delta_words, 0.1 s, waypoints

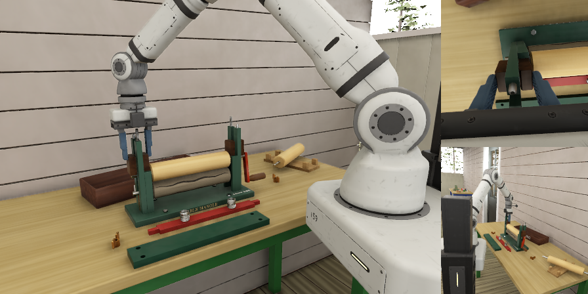R -228 208 784, 0 100 0, 87 0 49, 51. Base. Camera 390, -1 24 97, 100 2 0

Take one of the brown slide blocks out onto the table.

R right 0 close 10 B500500500
